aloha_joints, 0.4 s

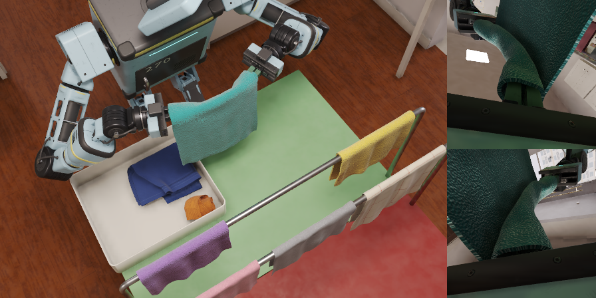R joints 64 46 -21 137 84 -43 -171, 415 -84 1217, 37 93 -2, -92 37 13, 3. L joints 65 44 -23 136 83 -42 -171, 423 78 1218, 37 -93 0, 92 37 -13, 4. Torso joints 443. Base. Camera 1142 -367 2372, -43 22 -87, 52 85 -4
[1.128, 0.775, -0.400, 2.370, 1.440, -0.738, -2.980, 0.03, 1.113, 0.798, -0.371, 2.393, 1.470, -0.754, -2.986, 0.03, 0.443, 0.000, 0.000, 0.000]

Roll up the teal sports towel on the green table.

[1.278, 0.935, -0.608, 2.368, 1.483, -0.544, -3.025, 0.03, 1.258, 0.969, -0.580, 2.391, 1.514, -0.553, -3.021, 0.03, 0.443, 0.000, 0.000, 0.000]
